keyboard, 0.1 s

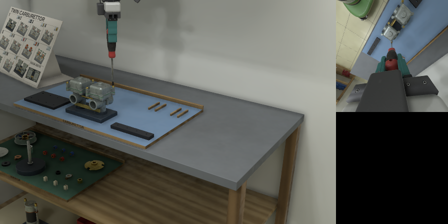R -181 402 1571, 0 100 0, -25 0 97, 31. Base. Camera 705, 1 39 92, 100 -2 0

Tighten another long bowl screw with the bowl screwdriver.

> q4 x10
